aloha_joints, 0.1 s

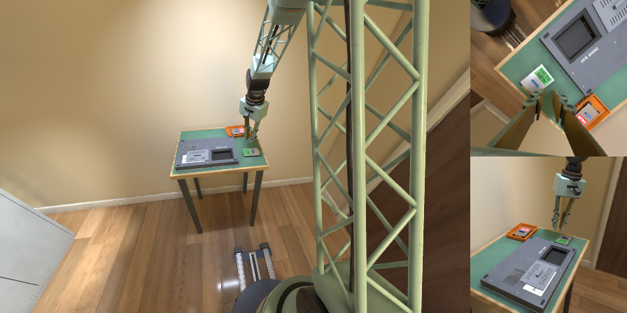R joints 0 31 108 0 32 -131, 802 7 91, 16 0 -99, 74 66 12, 24. Torso joints 41. Camera 63 198 628, 73 -10 -67, -14 -99 0
[-0.008, 0.547, 1.880, 0.004, 0.558, -2.286, 0.14, 0.041]

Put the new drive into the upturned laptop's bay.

[-0.003, 0.547, 1.874, 0.009, 0.611, -2.462, 0.14, 0.041]
